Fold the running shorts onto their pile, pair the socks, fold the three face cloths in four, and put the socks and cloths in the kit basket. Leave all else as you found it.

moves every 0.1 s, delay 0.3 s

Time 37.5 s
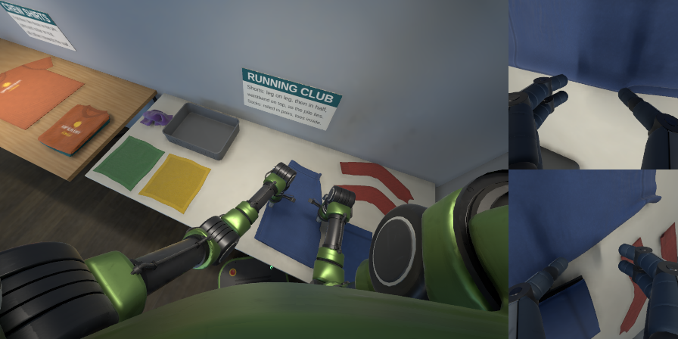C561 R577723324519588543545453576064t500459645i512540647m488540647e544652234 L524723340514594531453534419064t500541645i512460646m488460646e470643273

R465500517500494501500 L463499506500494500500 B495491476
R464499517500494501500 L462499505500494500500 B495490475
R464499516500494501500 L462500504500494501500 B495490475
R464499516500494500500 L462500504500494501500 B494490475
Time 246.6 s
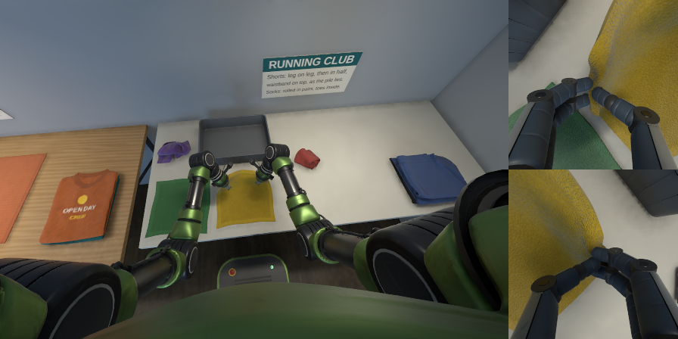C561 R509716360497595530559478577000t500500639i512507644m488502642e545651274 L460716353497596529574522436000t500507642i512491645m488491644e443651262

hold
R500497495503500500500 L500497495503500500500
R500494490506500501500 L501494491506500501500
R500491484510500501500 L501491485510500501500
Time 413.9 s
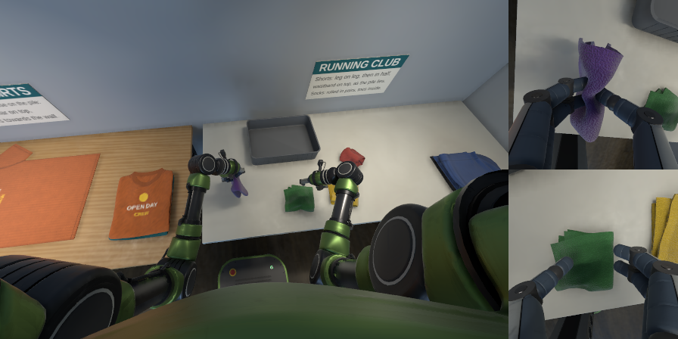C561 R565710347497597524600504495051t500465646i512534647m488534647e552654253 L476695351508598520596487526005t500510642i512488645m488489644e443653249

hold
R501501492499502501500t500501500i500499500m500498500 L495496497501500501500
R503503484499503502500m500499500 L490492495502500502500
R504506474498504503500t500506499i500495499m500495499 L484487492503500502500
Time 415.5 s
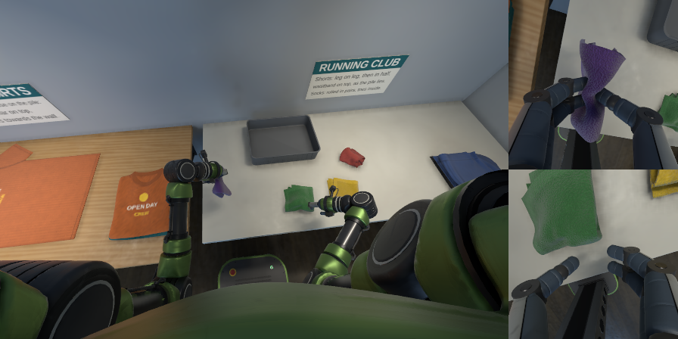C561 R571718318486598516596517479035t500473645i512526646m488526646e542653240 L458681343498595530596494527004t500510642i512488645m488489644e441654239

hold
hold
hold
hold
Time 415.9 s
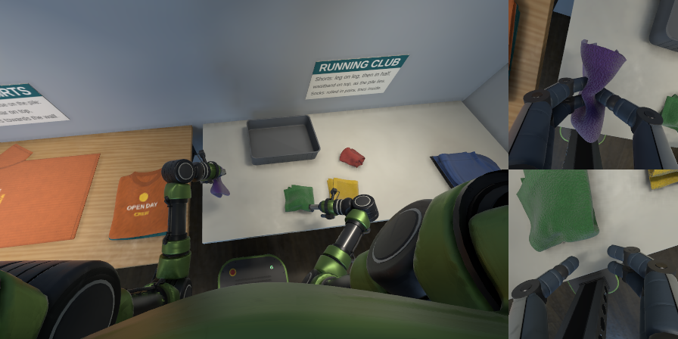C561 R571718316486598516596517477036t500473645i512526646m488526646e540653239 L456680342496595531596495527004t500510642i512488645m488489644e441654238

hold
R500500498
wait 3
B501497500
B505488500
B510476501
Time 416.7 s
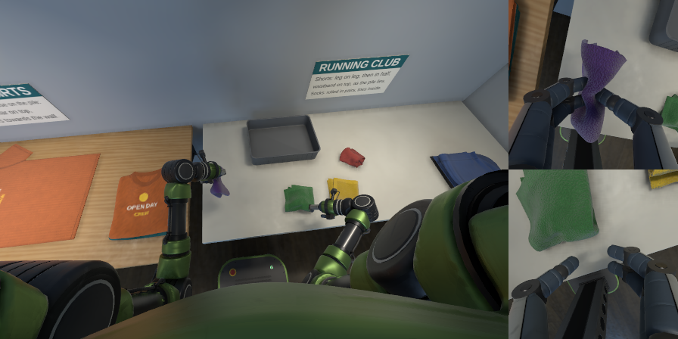C561 R571718316486598516596517478036t500473645i512526646m488526646e540653239 L456680342496595531596495527004t500510642i512488645m488489644e441654238

R504501501 B514465501
B518456501
B521449501
B524444501
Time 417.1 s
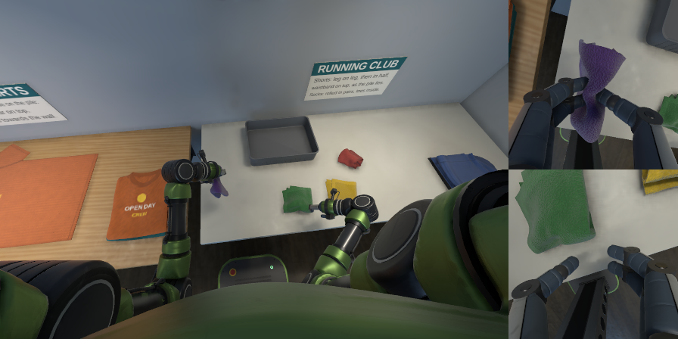C560 R572718317487598516596516478036t500473645i512526646m488526646e543653240 L458680343497595531596494527004t500510642i512488645m488489644e444654240

B524441501
B524442501
B523445501
B521450501
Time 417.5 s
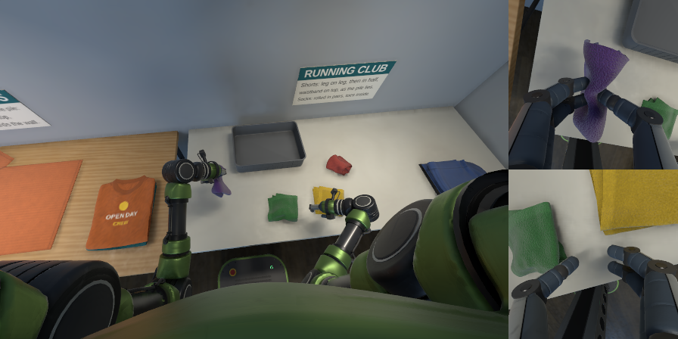C561 R571718316486598516596517477036t500473645i512526646m488526646e544653241 L457680343496595531596495527004t500510642i512488645m488489644e445654240

B518457501
B514466501
B510477500
B505488500
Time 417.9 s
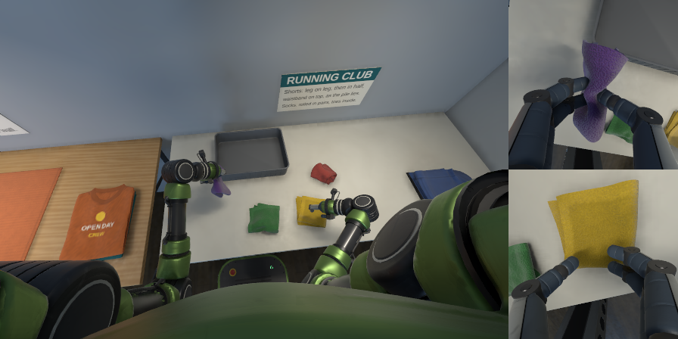C561 R571719316486598515596517478036t500473645i512526646m488526646e539652238 L456680342496595531596495527004t500510642i512488645m488489644e440654238

hold
hold
R498499498500500500500
R501500500
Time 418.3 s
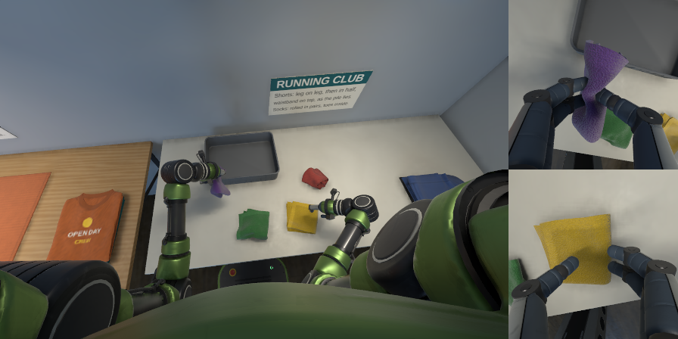C561 R570719315486598515596517478036t500473645i512526646m488526646e538652237 L455680342496595531596495527004t500510642i512488645m488489644e439654237

L503500501500500500500
hold
hold
hold
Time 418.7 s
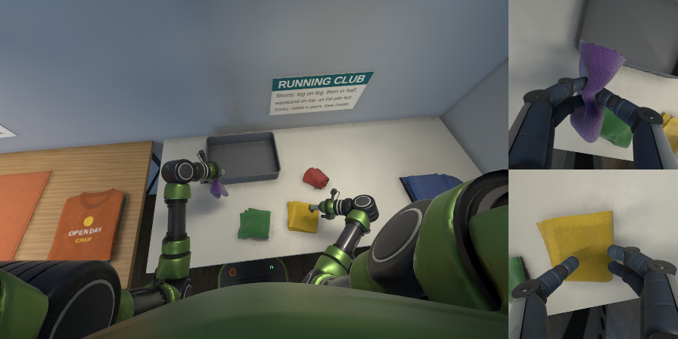C560 R571718316486598516596517478036t500473645i512526646m488526646e541653240 L457680343497595531596495527004t500510642i512488645m488489644e442654239

hold
hold
hold
hold
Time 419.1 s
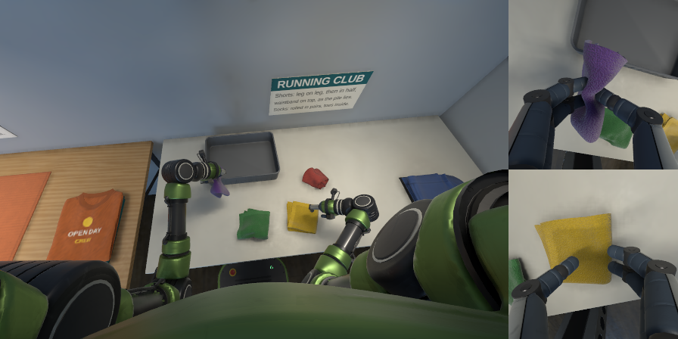C561 R571718316486598515596517478036t500473645i512526646m488526646e540653239 L456681342496595531596495527004t500510642i512488645m488489644e441654238

hold
hold
hold
hold
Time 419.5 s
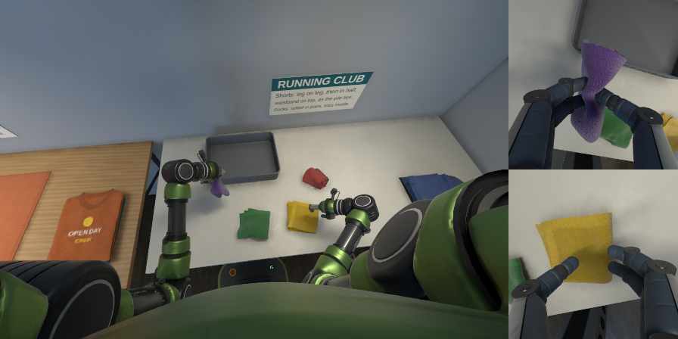C561 R571718316486598515596517478036t500473645i512526646m488526646e541653239 L457681343497595531596495527004t500510642i512488645m488489644e441654238

hold
hold
hold
hold
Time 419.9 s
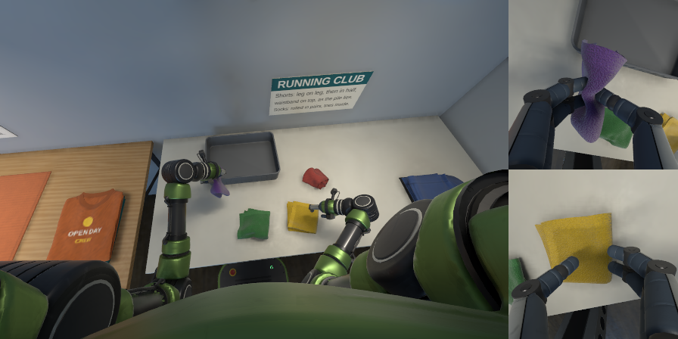C561 R571718316486598515596517478036t500473645i512526646m488526646e540653239 L456680342497595531596495527004t500510642i512488645m488489644e441654238

hold
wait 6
R501504497499500501500
R502510495498500502500
R503517492496500502500
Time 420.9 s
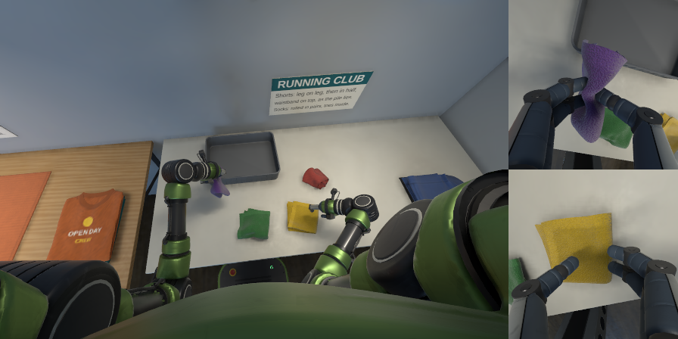C561 R571718316486598515596517478036t500473645i512526646m488526646e540653239 L456681342497595531596495527004t500510642i512488645m488489644e441654238

R503523492495499502500
R502526493495499502500
R501527495495500502500
R500525497496500501500
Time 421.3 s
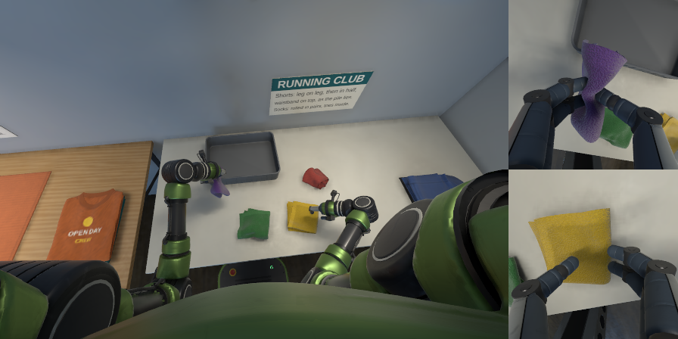C561 R572723315484598512596518477036t500473645i512526646m488526646e541653240 L457681343497595531596495527004t500510642i512488645m488489644e441654238

R499522498497500500500
R499518499498500499500
R499513499
R499507499
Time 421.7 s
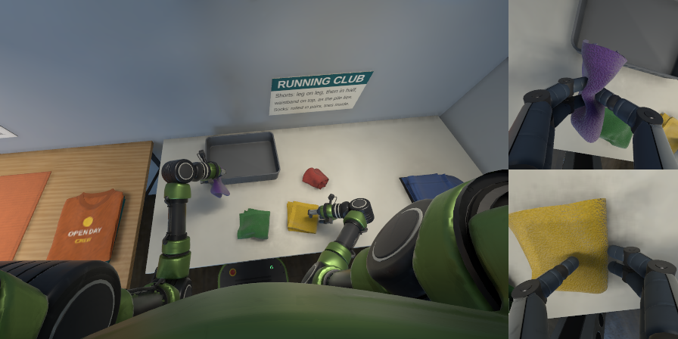C561 R572732313482598506595519477036t500473645i512526646m488526646e544653244 L456681342497595531596495527004t500510642i512488645m488489644e441654238

R499503499
hold
hold
Rt500499500
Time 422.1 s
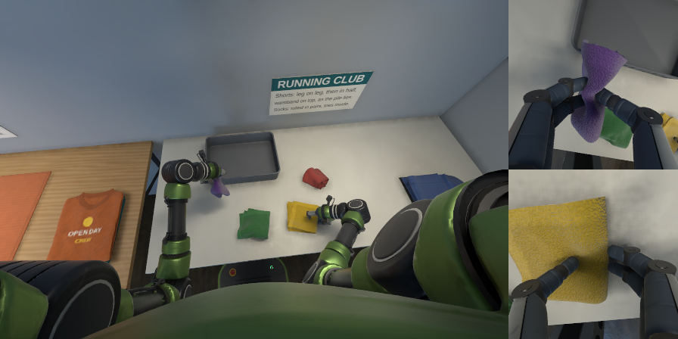C561 R572736313482598505595518476036t500473645i512526646m488526646e546654245 L456680342497595531596495527004t500510642i512488645m488489644e441654238

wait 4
Rt500499501
hold
hold
R499500499500500502500
R498500499500500503500t500509498i500494499m500494499
R498501499501500504500t500520493i500485496m500485496
R498501500501500504500t500530486i500476492m500476492
R498500500501500504500t500529485i500477491m500476491
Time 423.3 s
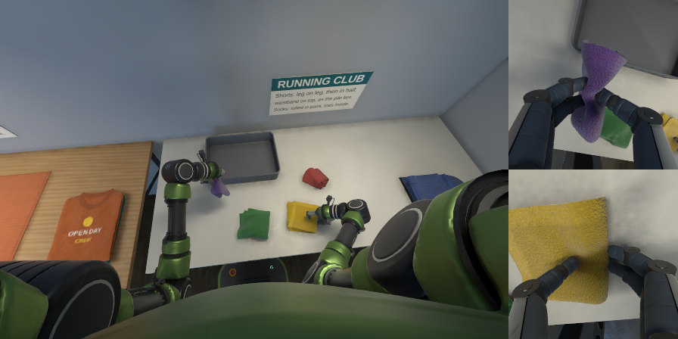C561 R572737313481598505595519476035t500473646i512526646m488526646e546654246 L457681343497595531596495527004t500510642i512488645m488489644e441654238

R498500500501500505500t500519491i500483494m500483494
R498500499501500505500t500512496i500488496m500487496
R498500500501500505500t500513495i500487496m500486495
R497501500501500504500i500486495
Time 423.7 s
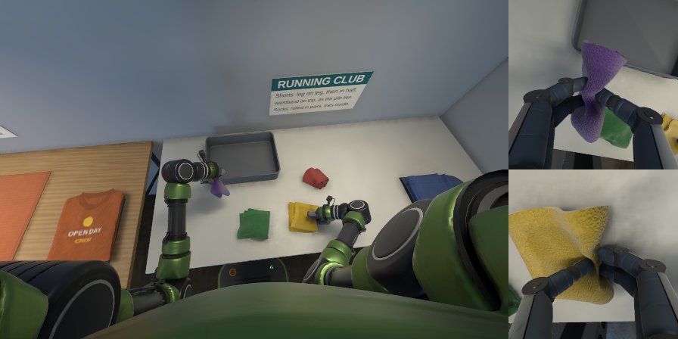C561 R571737313476597506594524477002t500493638i512512643m488512643e547654247 L457681342497595531596495527004t500510642i512488645m488489644e441654238

R497501500501500504500t500511495i500488495m500487495
R498500499501500503500t500509497i500490496m500489496
Rt500507498i500492497m500491497
R499501499t500506499i500493498m500492498
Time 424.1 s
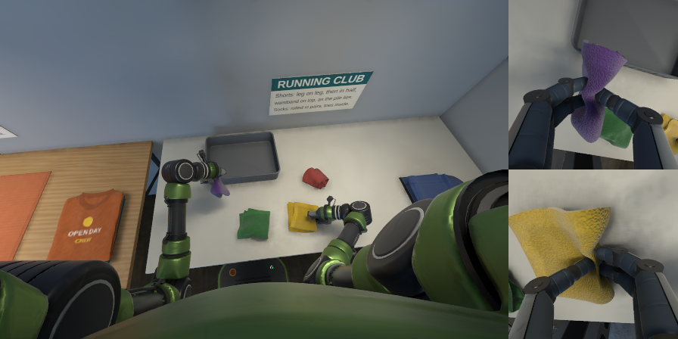C561 R570737314471595507593530477002t500493640i512512644m488512644e548654248 L456681343497595531596495527004t500510642i512488645m488489644e441654238

R499501499t500508498i500491497m500490497
Rt500510496i500488496m500487496
Rt500514493i500485494m500484493
Rt500518490i500482492m500481491
Rt500520489i500480491m500479490
Rt500521488i500479490m500478490
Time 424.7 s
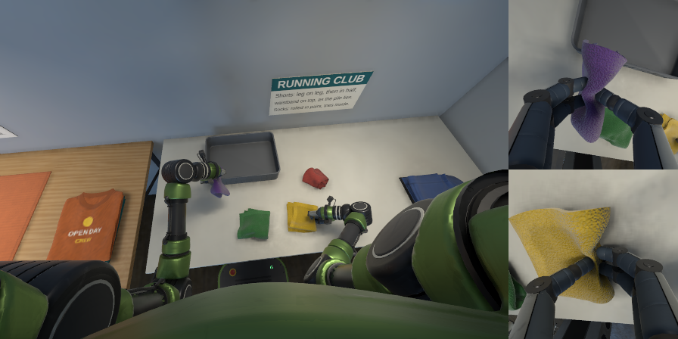C561 R570736314469595508592532477002t500493641i512511645m488512645e548654249 L456681343497595531596495527004t500510642i512488645m488489644e441654238

Rt500522487m500478489
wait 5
R500501499500500499500
R500501498499500497500t500520488i500481490m500480490
R501500498499500495500t500518491i500483492m500482492 L500499499
R502500498499500494500t500516492i500484493m500483493
R503500498499500494500t500511495i500489495m500488495 L501498500
R502500498498500495500t500498501i500499499m500499499
R502500498498500495500t500489504i500506501m500506501 L502497500
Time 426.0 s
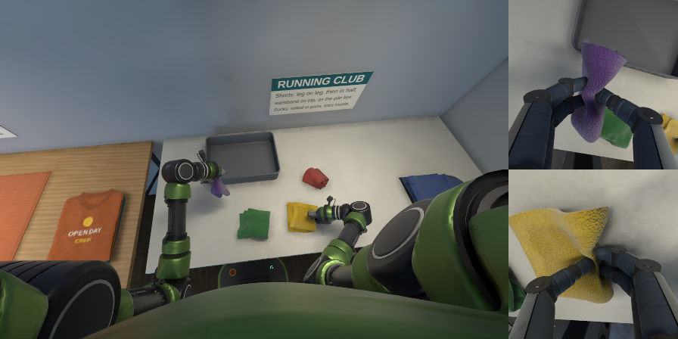C561 R570737314471596507593529477001t500493641i512511645m488511645e548654248 L457681342497595531596495527004t500510642i512488645m488489644e441654238

R502500498499500496500t500487504i500507501m500507501 L502497500
R502499498500500496500t500484504i500510501m500510501 L503497500
R502498499500500497500t500488503i500506501m500506501 L503497501
Rt500487501i500506500m500506500 L503496501
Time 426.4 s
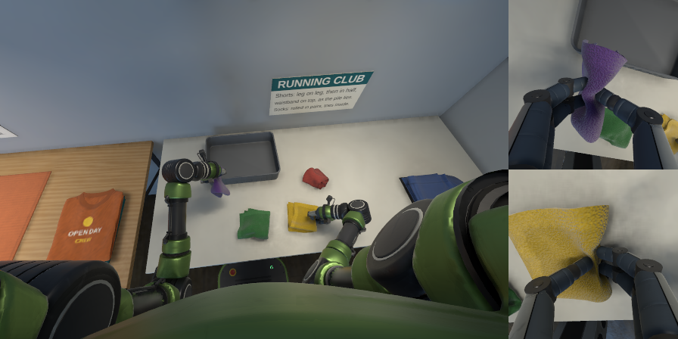C561 R571736313478597505594523476006t500490642i512513646m488513646e547654247 L457680343497595531596495527004t500510642i512488645m488489644e441654239

R500498499500500498500t500490501i500504500 L503495501
R500497499t500490500i500505500m500505500 L504495501
R500495499t500492499i500505500m500505500 L505494502
R500488500503500500500t500493499i500505500m500506500 L510490504501501500500
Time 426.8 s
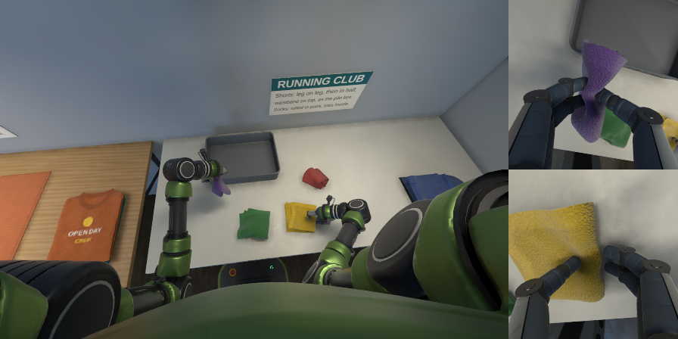C561 R572736313481598505595520476030t500474646i512522647m488522647e546654246 L458679343496595531596495527004t500510642i512488645m488489644e441654240

R500481502507500501500i500506500m500506500 L516486507
R500473503511500501500t500501500i500505500m500505500 L523481511501502500500
R499467504513500501500i500505500m500505500 L528478514501502500500
R499463505513500501500 L533478517501502500500
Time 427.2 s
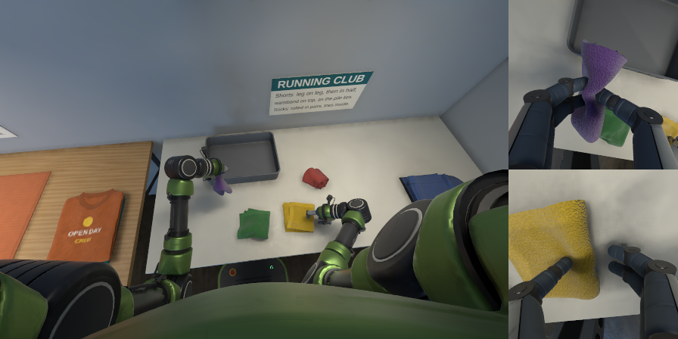C561 R572734313482598506595518477047t500464646i512527647m488527647e545654244 L460677345497595531596495527004t500510642i512488645m488489644e441654241

R500462506512501500500t500500499i500504500m500504500 L535478519
R502462506511501500500t500499500 L536480521501502500500
R503462507511502499500t500498500i500503500m500503500 L536481522
R505462507510502498500 L536482522500502499500
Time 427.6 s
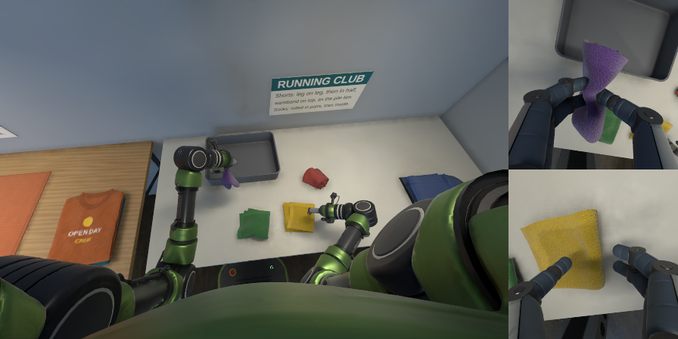C561 R572723315481596520595523479052t500464646i512533647m488533647e540653241 L469670350497595532597495525004t500510642i512488645m488489644e443654249

R506463508509502498500t500498500i500502500m500502500 L536482523
R507464508509502497500 L536484523499501498500
R508465508508503497500 L536485524499501498500
R509465509508503497500i500501500m500501500 L536486524499501498500
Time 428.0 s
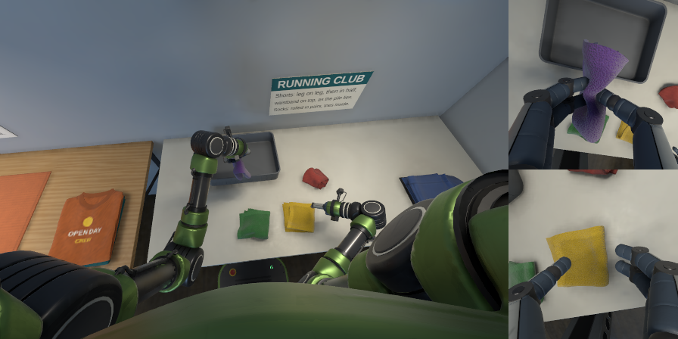C561 R572711318483593531595524481056t500463645i512536647m488536647e536652238 L481664356497595532597495524004t500510642i512488645m488489644e447651261

R510465509507503496500 L536487524499501498500
R509468508506503496500 L533488523499501498500
R508472507505503496500 L529490521499501498500
R507477506504502497500 L522492517
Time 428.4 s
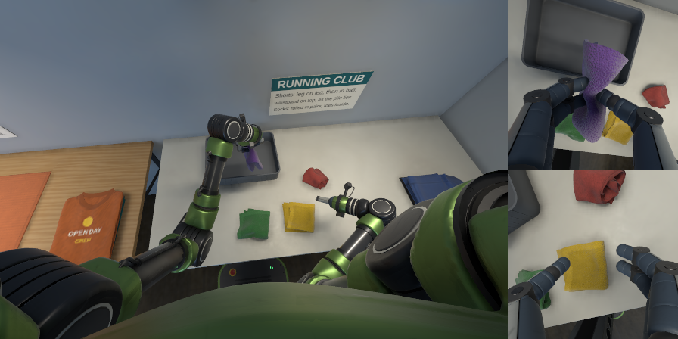C561 R576697322488590542595522480058t500461645i512537647m488537647e535651237 L496658366499595530597493523004t500510642i512488645m488489644e453647273

R505482504503502498500 L517494512500501498500
R503489502 L510496506
hold
hold
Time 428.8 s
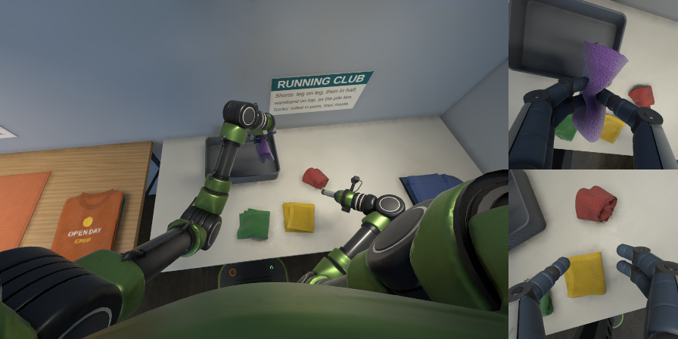C561 R579686325493587548596519478059t500461645i512537647m488537647e535652237 L507655374501596529597492522004t500510642i512488645m488489644e459641283

hold
hold
hold
R499500499
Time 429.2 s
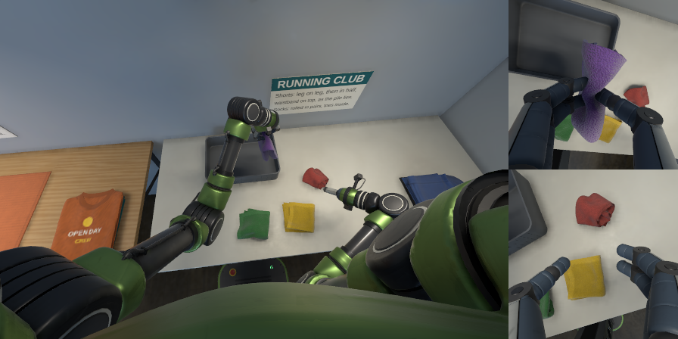C561 R580684326495587550596519477059t500461645i512537647m488537647e535652238 L509654376502596529597491522004t500510642i512488645m488489644e460640285

L498499498
hold
hold
hold
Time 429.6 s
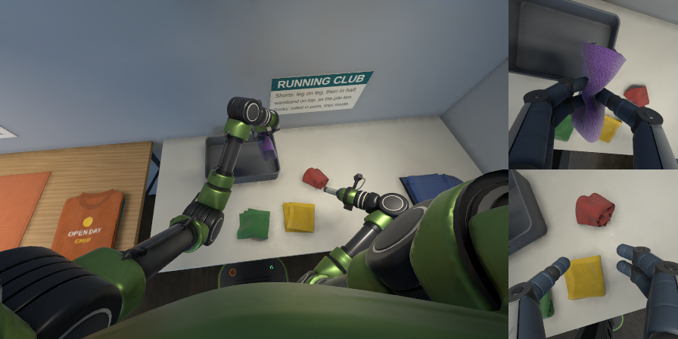C561 R580684326495587550596519477059t500461645i512537647m488537647e535652238 L509654376503596529597491522004t500510642i512488645m488489644e460640285

hold
R499500499 L499500499
R499504499e500504499 L499504499e500504501
R499511499e500512499 L499511499e500511501
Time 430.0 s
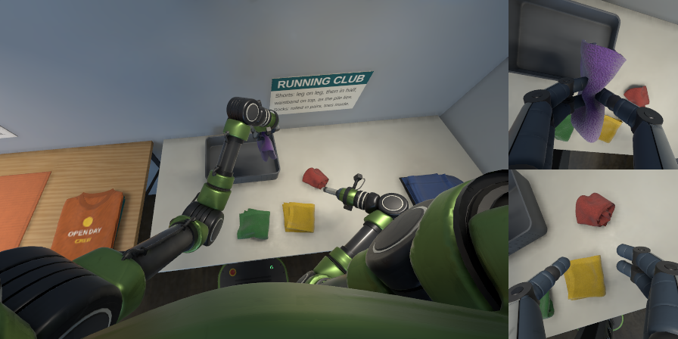C561 R580684326495587550596519477059t500461645i512537647m488537647e535652238 L509654376503596529597491522004t500510642i512488645m488489644e460640285

R499519499e500520499 L499519498e500519501
R499526499e499524499 L499527499e500524500
R499529499e499525499 L500529499e500526499
R499529499e499525499 L500529499e500526499
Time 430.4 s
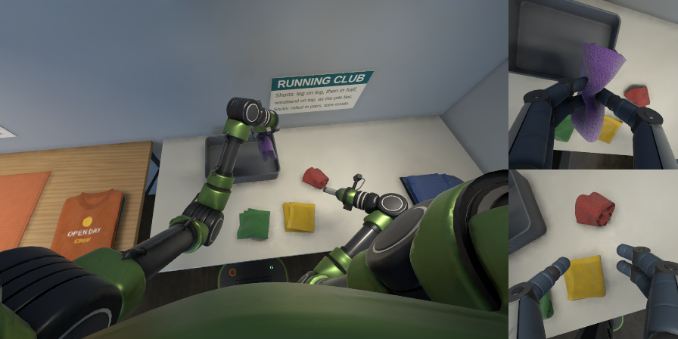C561 R580684326495587550596519477059t500461645i512537647m488537647e535652238 L509654376503596529597491522004t500510642i512488645m488489644e460640285

R500526499e500525500 L499526498e500525500
R500523499e500525500 L499523498e500524501
R500522499e500525500 L499522499e501524501
R499523499e500525500 L499523499e501524501
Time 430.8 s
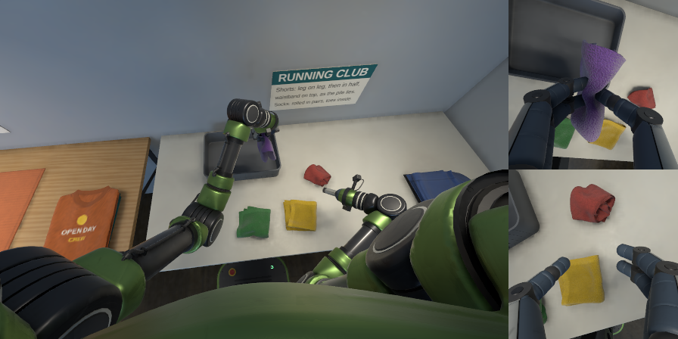C561 R580686326495587550596519477059t500461645i512537647m488537647e535652237 L509656376503596529597491522004t500510642i512488645m488489644e460641284

R499524499e500525499 L499524499e500524501
R499523499e500525500 L499523499e500524501
R499519499e500525500 L499519499e501523502
R499512499e501521500 L499512498e502518503
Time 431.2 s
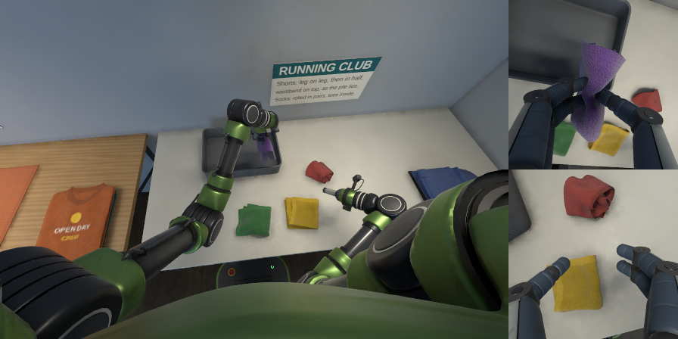C561 R580686326495587550596519477059t500461645i512537647m488537647e535653238 L509656376503596529597491522004t500510642i512488645m488489644e460642284

hold
hold
L500499499
L500500499500500500500
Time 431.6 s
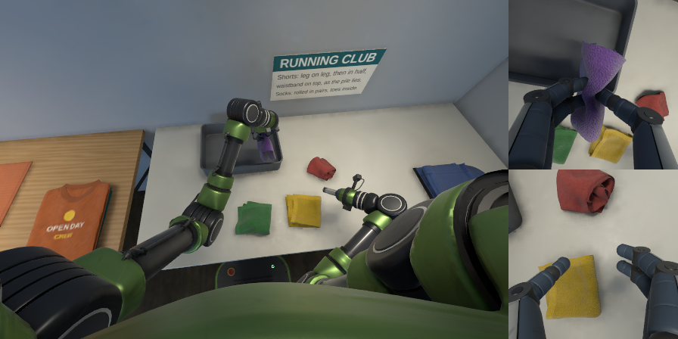C561 R580685326495587550596519477059t500461645i512537647m488537647e535652237 L509655376502596529597491522004t500510642i512488645m488489644e460640284

hold
hold
hold
hold
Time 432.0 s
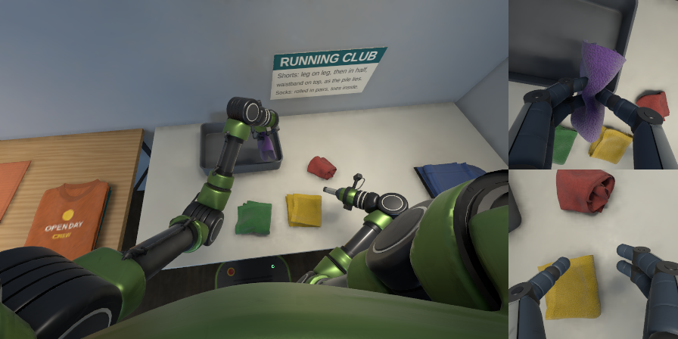C561 R580684326495587550596519477059t500461645i512537647m488537647e535652238 L509654376502596529597491522004t500510642i512488645m488489644e460640285

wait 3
L500500504499501500500
L501501511498502500500
L503502519496502499500
L504505524495503498500
L505509525494503497500
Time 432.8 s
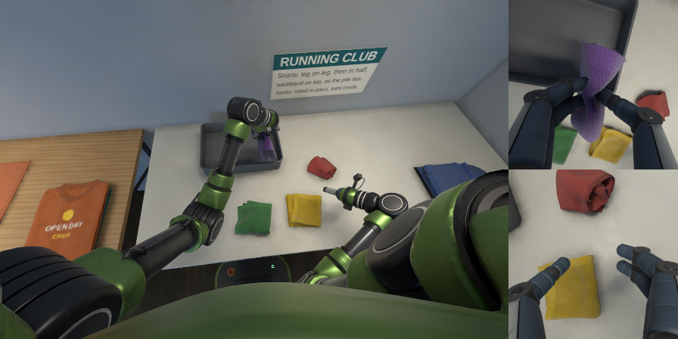C561 R580684326495587550596519477059t500461645i512537647m488537647e535652238 L509654376502596528597491522004t500510642i512488645m488489644e460640285

L506512524494504496500
L507517519493504494500
L508521514493504493500
L508525509493504492500
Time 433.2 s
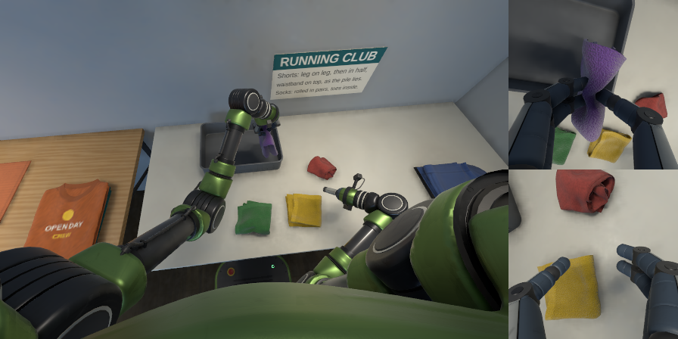C561 R580684326495587550596519477059t500461645i512537647m488537647e535652238 L511656384505597522598491519004t500510642i512488645m488489644e462634293

L507526506495503492500
L505527504496503491500
L502528502497502490500
L497528500498501489500
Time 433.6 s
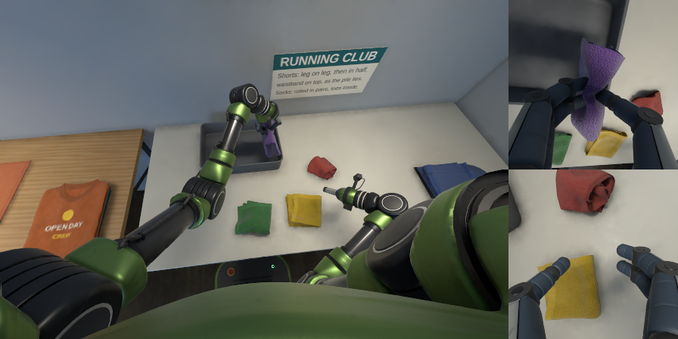C561 R580684326495587550596519477059t500461645i512537647m488537647e535652237 L514664390513598513598485516004t500510642i512488645m488489644e462629300

L491527498499501488500
L486526497500501487500
L481524496500500486500t500476486
L479522496501500486500
